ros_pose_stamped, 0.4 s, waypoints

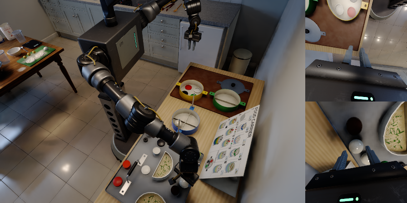R 636 -443 71, -1 0 -100, -94 33 0, 56. L 404 394 293, 0 0 -100, -99 15 0, 22. Base. Camera 669 -748 1013, -33 58 -75, 91 42 -7
right_pose: {position: {x: 0.6358, y: -0.4432, z: 0.0712}, orientation: {x: 0.580, y: -0.815, z: -0.001, w: 0.003}}
right_gripper: {position: 0.0561}
left_pose: {position: {x: 0.4040, y: 0.3941, z: 0.2926}, orientation: {x: 0.650, y: -0.760, z: 0.000, w: 0.001}}
left_gripper: {position: 0.0217}
base: {forward: 0.0000, left: 0.0000, turn_left: 0.000}

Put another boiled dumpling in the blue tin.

right_pose: {position: {x: 0.6362, y: -0.4426, z: 0.0642}, orientation: {x: 0.579, y: -0.815, z: 0.001, w: 0.002}}
left_pose: {position: {x: 0.4031, y: 0.3946, z: 0.2927}, orientation: {x: 0.650, y: -0.760, z: 0.001, w: 0.001}}
